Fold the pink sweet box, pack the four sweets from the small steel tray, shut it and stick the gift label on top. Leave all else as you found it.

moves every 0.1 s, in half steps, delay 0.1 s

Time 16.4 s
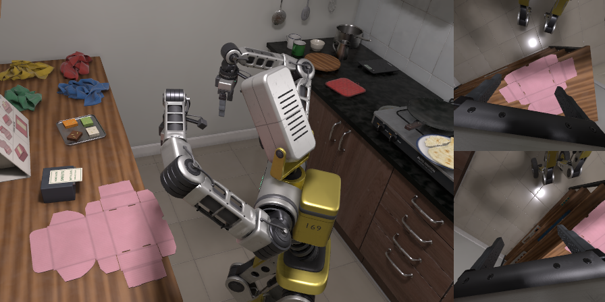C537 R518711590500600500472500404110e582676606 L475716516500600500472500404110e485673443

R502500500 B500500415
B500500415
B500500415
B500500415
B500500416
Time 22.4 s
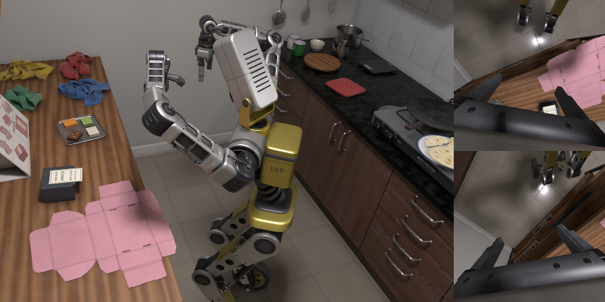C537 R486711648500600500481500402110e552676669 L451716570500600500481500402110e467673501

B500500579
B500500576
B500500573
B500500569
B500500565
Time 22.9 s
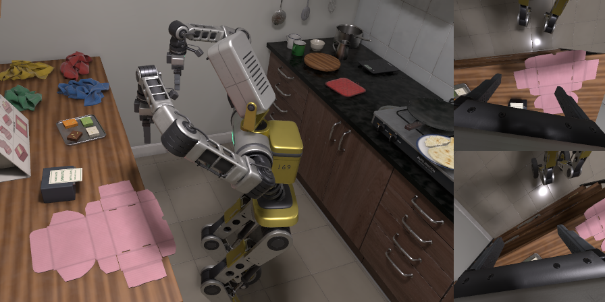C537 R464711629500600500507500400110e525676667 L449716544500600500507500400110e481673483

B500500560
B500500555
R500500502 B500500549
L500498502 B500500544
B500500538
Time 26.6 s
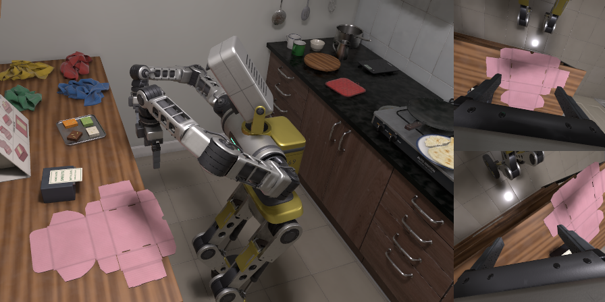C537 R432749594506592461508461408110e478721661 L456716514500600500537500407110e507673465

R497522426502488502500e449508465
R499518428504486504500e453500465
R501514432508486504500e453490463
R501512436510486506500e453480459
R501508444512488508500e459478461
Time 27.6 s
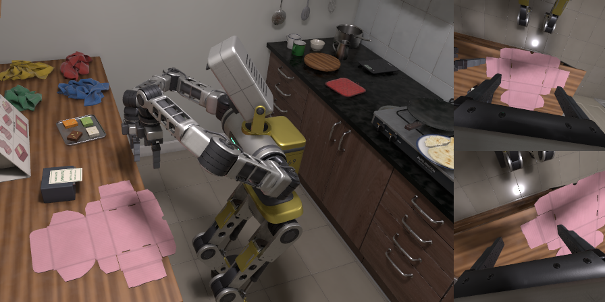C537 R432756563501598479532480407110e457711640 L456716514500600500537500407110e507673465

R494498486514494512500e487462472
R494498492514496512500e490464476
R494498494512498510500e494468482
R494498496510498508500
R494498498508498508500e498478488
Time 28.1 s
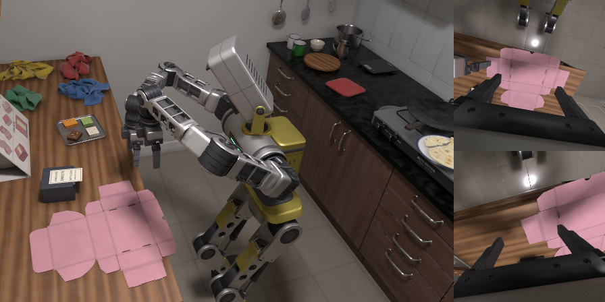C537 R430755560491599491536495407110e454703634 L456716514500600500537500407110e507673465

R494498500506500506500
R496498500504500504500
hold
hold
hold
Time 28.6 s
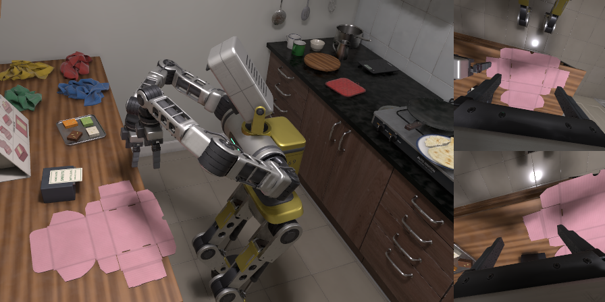C537 R429755560487599495537500407110e454701633 L456716514500600500537500407110e507673465

R497518472500498500500 L514538482512462502489
R493534444500498500495e475498450 L529578465522426504478
R493542428500498500500 L537596453528410507500
R493540432500496500500 L537592457528408507490e566526411
R491542436 L537590463528408505500e569524423
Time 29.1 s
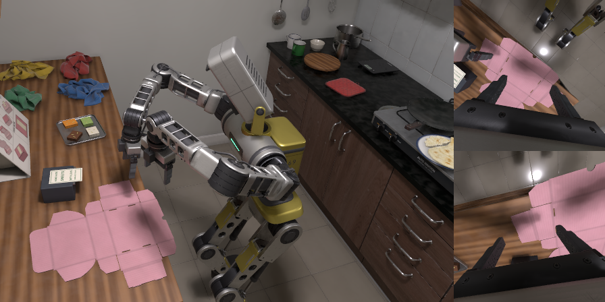C537 R427763547488599495539500408105e448701620 L463734506490598515583516446078e518679446

R491540432500498500496 L537592459528410505489e569526433
R491542432500498500500 L535594457526410506500
R493542434498496502500 L533598461526412506493
R493548438 L524606474522424504500
R495552442 L514616488518442502500e490550480
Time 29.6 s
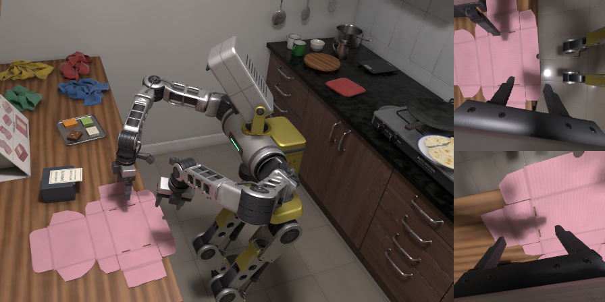C537 R425775529487599494541500409101e444707602 L471760496469592522593525525060e532686432

R499556452 L500612504510468500500e460564491
R501550462 L492598514504488500500e448560503
R500532478 L490558514
L496520506
hold
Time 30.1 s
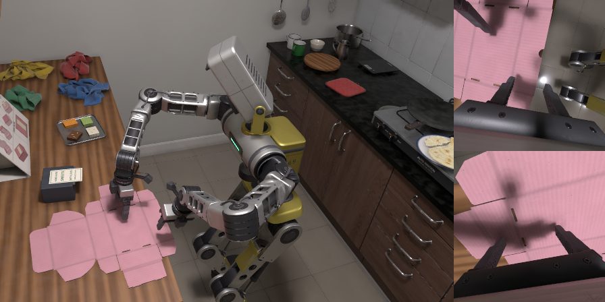C537 R425785521487599494541500409101e443712593 L470780498466591522589524540060e524698432

hold
R498512500
R498526498
R498526498
R498518500
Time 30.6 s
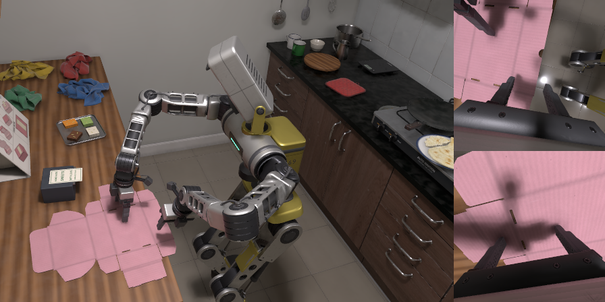C537 R425788521487599494541500409101e443714593 L471780498466591522589524540060e524698432

hold
hold
L496522496494500514500
R500510502 L494542496488500526500
L490546496487500530500
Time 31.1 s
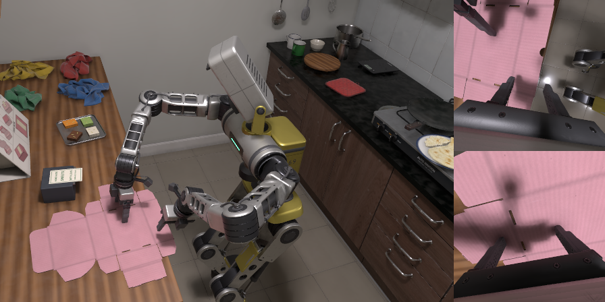C537 R425788521487599494541500409101e443714593 L470785498457589518586534538060e522702431

L482536494489500530500e500576488
L476522488492500526500e510566486
L476506484492500518500e512542490
L480480486494498510500e514512490
L486462492
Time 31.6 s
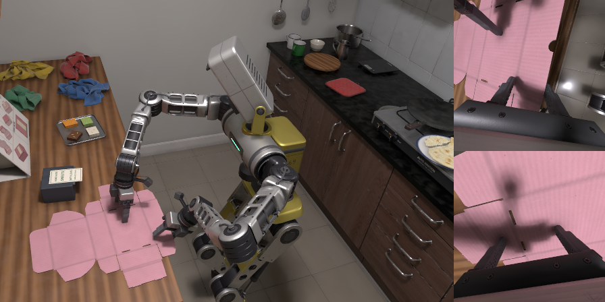C537 R425788521487599494541500409101e443714593 L465788495441580511578552535061e524715429

R500510502500498498500 L482454494500500502500
L476454492
L468454487
L464462487502500498473
L476482494508500480500
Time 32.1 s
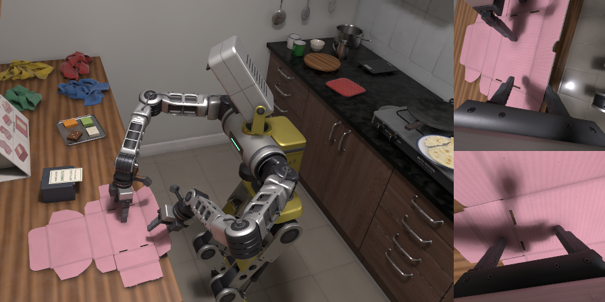C537 R424788520487599493541499409101e443714593 L460778492442581511578552535041e526708428

L494500500517500460469
L502506502523498450500
L502506504523498452491e482482514
L500500506517500470500
hold
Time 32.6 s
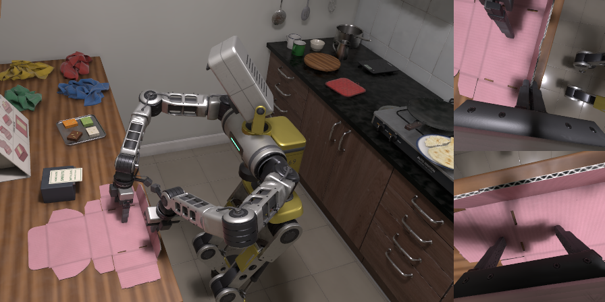C537 R425788521487599494542500409101e443714593 L459778492471593524590518540004e523702431

hold
L504508502504498492500
L498508496513498472500
L490510494521498450500
L486512492525496440500
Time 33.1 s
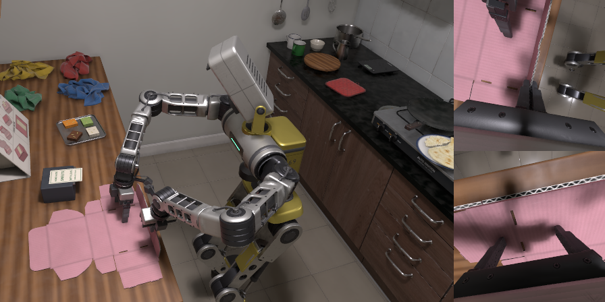C537 R425788521487599494542500409101e443714592 L458777492482594530592504540004e522703432

L486514492525496440500
L488518492525498440500
L486520492525498440500
L490522494523498444500
L492524494519498452500
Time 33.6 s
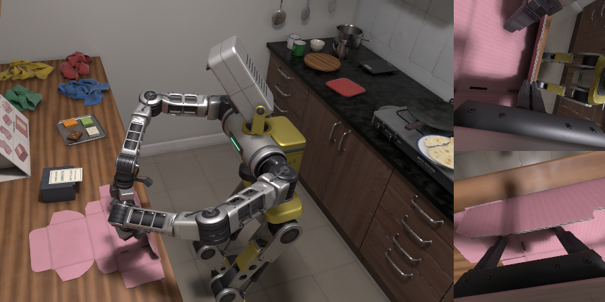C537 R425788520487599494542500409100e443714592 L453779489532579553577446534003e503717445

L496520496515500462500
L500516498506500480500
L508510502496500502500
L514506504488500522500
L518502504481502534500
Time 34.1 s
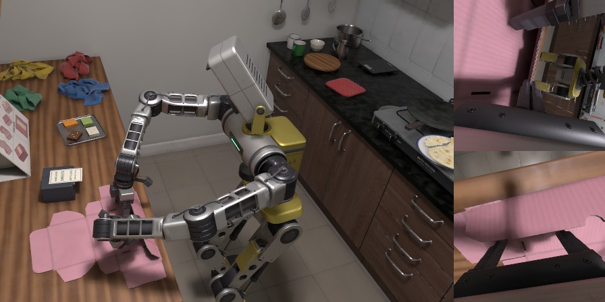C537 R425788520487599494542500409100e443714592 L452780489537574556572439533003e500720448

R494488508 L520502506477502542500e555446439
R488450516496502498500 L522502506475500550500e561440443
R476418522484502494489 L526504508473502555500
R457416529466502483500 L530506509471504557500
R441432533450502475488 L530510507471504557500
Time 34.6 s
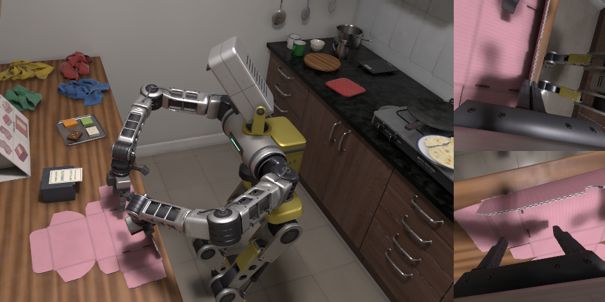C537 R422776524491599486541491409090e443711598 L457777491501592539590482541003e514708436

R433444533445504471500 L530514505473506555500
R431458527446504475495 L528514503479506546500e530462493
R426486513456502479500 L520512500490506524500
R432508505470502485500 L510512500
R462512499486502494500 L504510500500502496500
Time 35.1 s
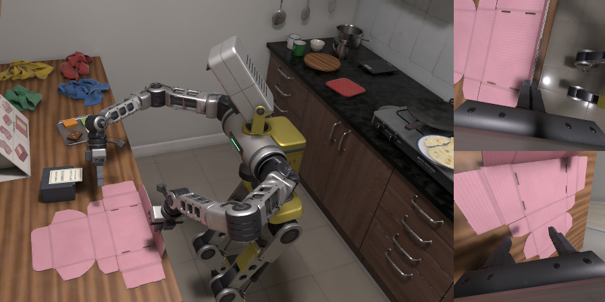C537 R402767531512582443530443424076e445720614 L462778493465591523590526536003e525698431

R490504498496500500500
hold
hold
hold
R496528498 L504498496506502500500
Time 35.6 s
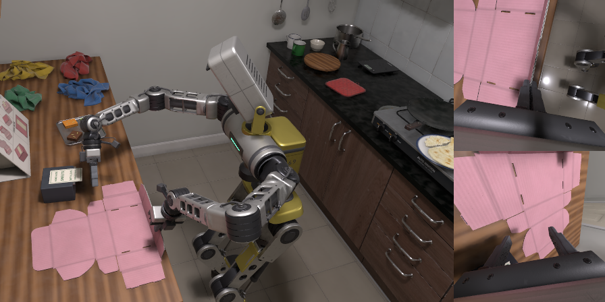C537 R401767530512580442530441425076e445721614 L462778493465591523590525536003e525698431

R494554494 L506486494512502502500
R496566490 L502476494514500504500
R500558486 L502474494514498504500
R509542470e496512476 L502482496510500504500
R515520456 L500494500504500502500
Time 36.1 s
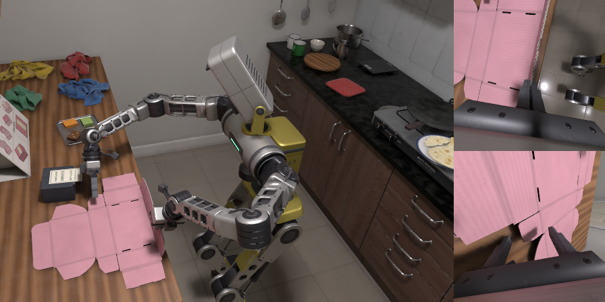C537 R400780528512581442530441425076e445727611 L463773491463587532589524538003e532699427

R513502466500500500500 L498510504496500498500
R506494486502500500493 L498522506488500496500
R504478488508500504500 L498526506486500494500
R510464476518498508483 L498524508488500496500
R515466464532498513500
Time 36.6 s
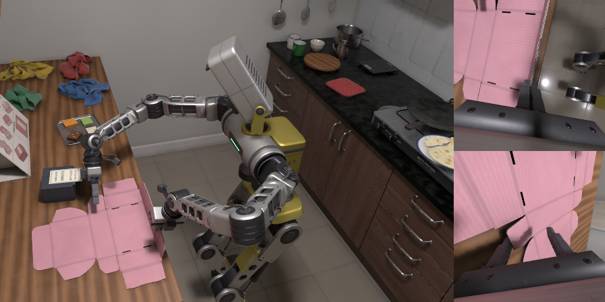C537 R403777520510584447532447421052e444723604 L462777492465590524590525536003e526698430

R517482460544500517487 L500506502498502498500
R517496456544500517500
R517508454536500515491
R517522454520500508500
R517536456
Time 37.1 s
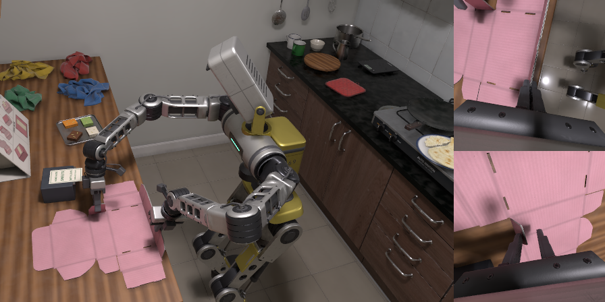C537 R408777508498597477537479410030e444715584 L462778493465591524590525536003e525698431

R513550468
R510554476
R504534486
R500506498500502500500
R498462518498504500500
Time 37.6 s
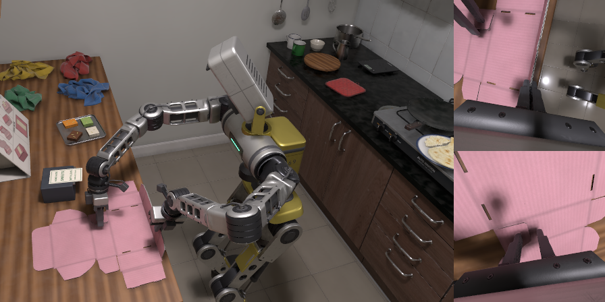C537 R410786503498597477537480409031e446720578 L462778493465591524590525536003e526698431

R497424540498512498505
R513418562496532494500
R537436577496554490506e494444604
R550450585494566488500e504446614
R556456585494570488506
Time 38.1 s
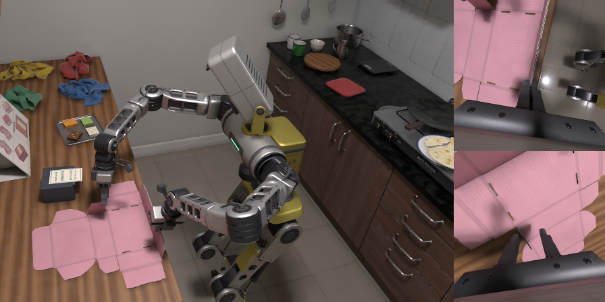C537 R415769517495597475509476403042e444709595 L462778493466591524590525536003e526698431

R562472579494570488500
R569488571494572490505
R575504561494572490500
R581516556494572490504
R583524554496572492500
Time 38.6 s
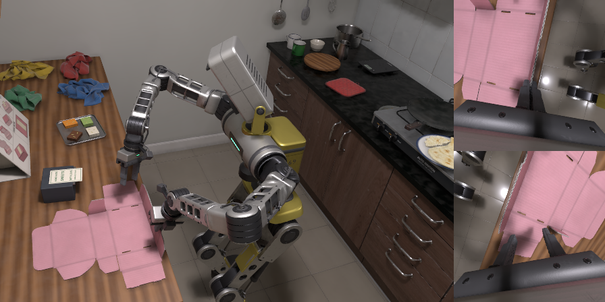C537 R435765538486596475441472424057e449701623 L462778493465591524590525536003e526698431

R583530552496570492503e515494534
R575546543496562492500
R563566533496550494500
R540580519498530496500
R516576504
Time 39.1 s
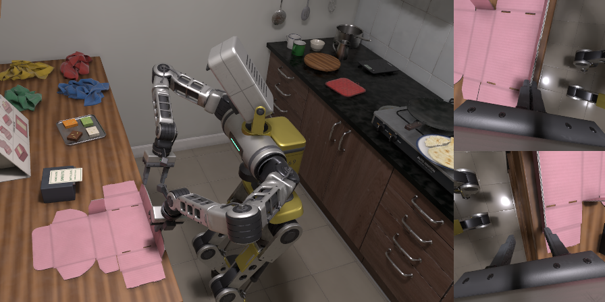C537 R452777548480596480412473461060e451703627 L462778493465591524590525536003e526698431

R480542494500502498500
R452504487496500498500
R444486475486496494500e506496512
R451484461478494492500
R467486447474494490500 L502506500
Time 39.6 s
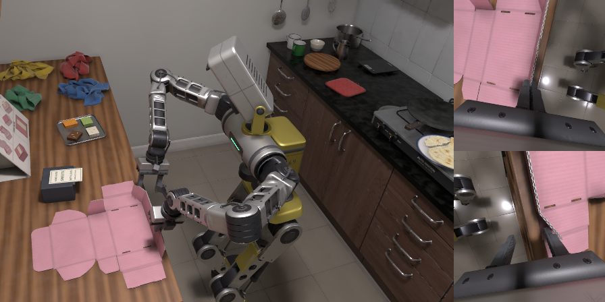C537 R444783544483595474411474463059e449708627 L462777493465591524590525537003e525698431

R485490438472492489491
R501494434470492489500
R515496436472492489460
R529502443482494494460
R535504451492498498460e487506466
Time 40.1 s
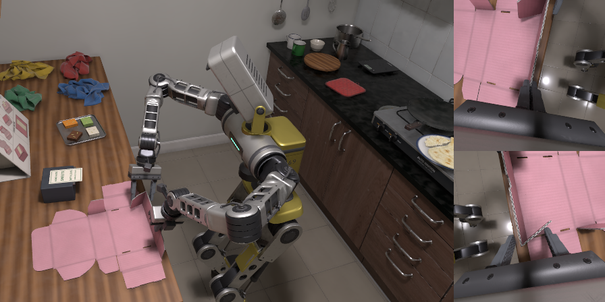C537 R443782528495587451410474463060e448712625 L462778493465591524590525536003e525698431

R525502468e491498474 Le496496504
R510502490498500500470e498498492
hold
hold
hold
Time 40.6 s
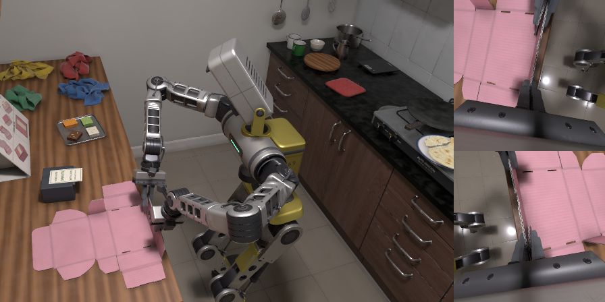C537 R448782523495586449410473465009e447713620 L462778493465591524590525536003e526698431

hold
hold
L502506500498500498523
hold
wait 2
L504500484
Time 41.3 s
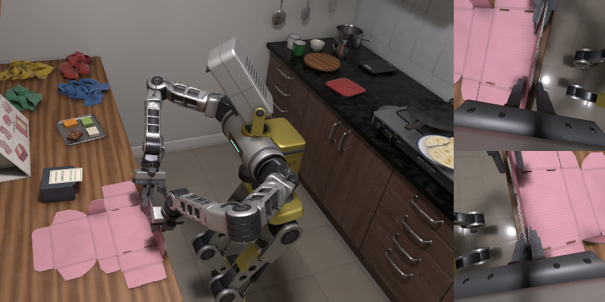C537 R448782523495586449411473464009e447713620 L463778493466591523590524536026e525698431

L515502458
L521502436e565530463
L523502430e575534461
L509506438496508502500e550524477
L483514452488528506500e510512494
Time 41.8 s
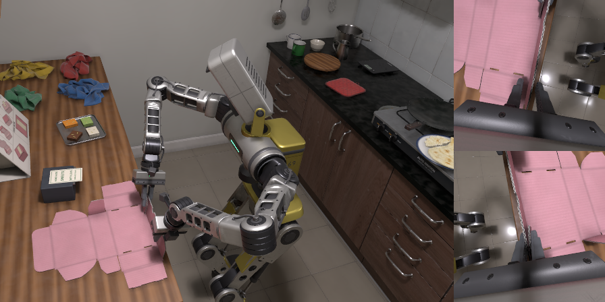C537 R448782523495586449410474464009e447713620 L467779479466591523590525535026e539704424

L467512469478550510500e480502506
L464502489470568515500e470490511
L466492505466578517500e464488515
L468490515464584517500e462488517
L470492521464584515500
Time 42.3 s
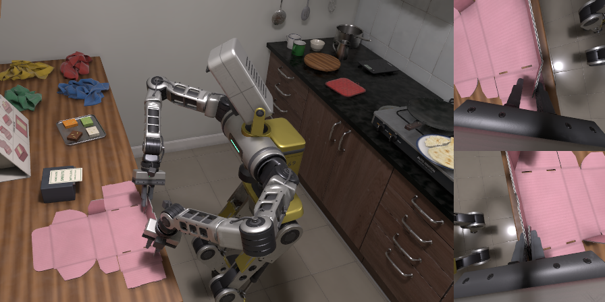C537 R448782523495586449410473465009e447713620 L459780475468593520590537476026e531703427

L473494527466584515500
L479496532466584513500
L485498534466586513500
L485502544474568509500e459488527
L485504556486534506500
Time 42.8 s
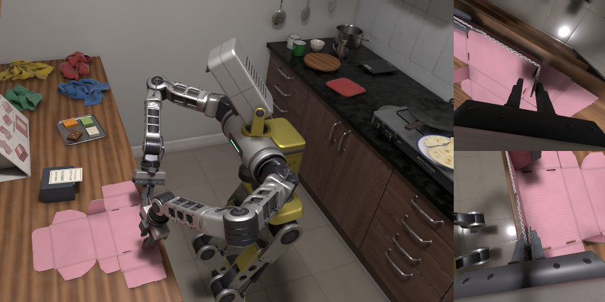C537 R448782523495586449410473464009e447713620 L453778483469594514539526412026e521700433

L497506566496510502500
L517510566500502500500
L521508548
L514504524
L502480492502500500503
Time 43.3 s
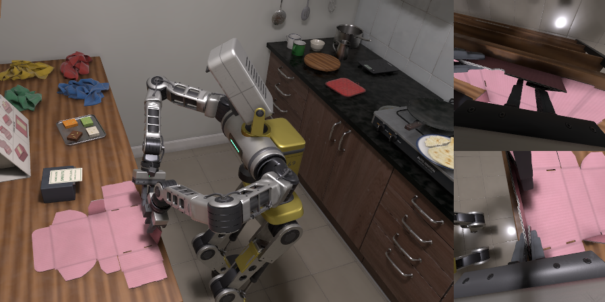C537 R448782523495586449411473464009e447713620 L455780498469594513531523408026e513699439

L497444464
L487426438508498496513
L474436419516496492500
L460454409522498492516
L450466407528498497500
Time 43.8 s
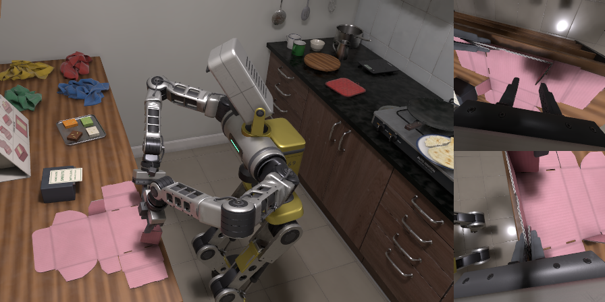C537 R448782523495586449411474464009e447713620 L451766484472594521533530411055e525699431

L442474411534500503515
L434480413540502507500e500548490
L429502425534502509503e472548505
L425532443522502506500e448548523
L441542465510500504500
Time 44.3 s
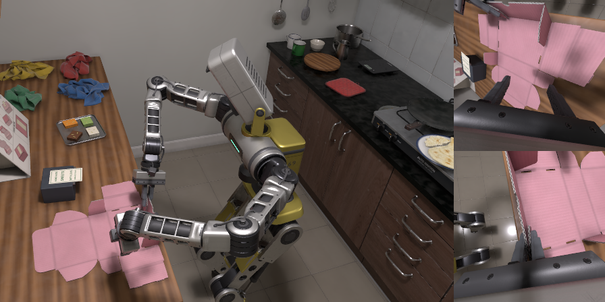C537 R448782523495586449411474464009e447713620 L434762461469582548531557424076e521712431

L468526483
hold
hold
hold
R498490502496500496500 L504526498
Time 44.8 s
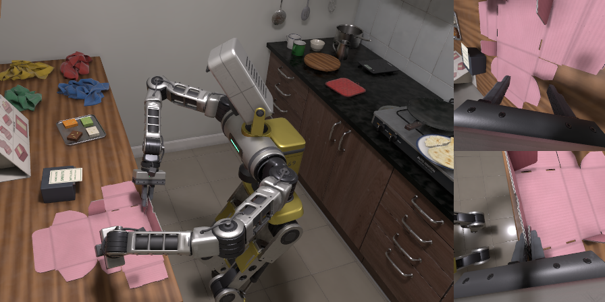C537 R448782523495586449411474464009e447713620 L428767458468580551530559425076e518715433

R498480504490500494500 L506552498500498500500
R496474502486500494500 L508566500500496500500
R498474504486500494500 L506560504500496500500
R500484502490500496500 L496540524
R500496500 L485520542
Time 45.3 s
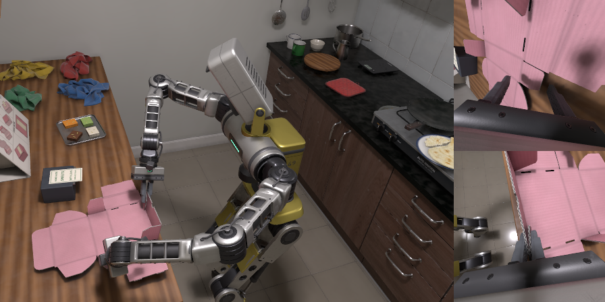C537 R447777524499582442409475466009e449713626 L430779458467580550532559426076e518720432

R500510498504500502500 L485504534
R502520496510500504500 L494494516498500500493
R502526494514500506500 L494476512490498496500
R502524494514498506500 L492462522482500492478
R500514498 L485466534468502487500
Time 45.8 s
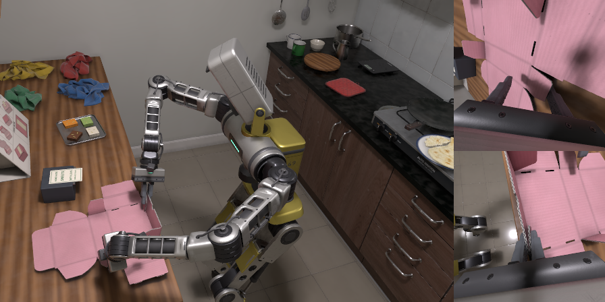C537 R447781523496585447410474465009e447713621 L427778465469583546534555423055e514717435

L483482538458500481487e441436559
R500502502 L481494544456500481500
L481506546464500485490
L481522546480500492500
L481536542
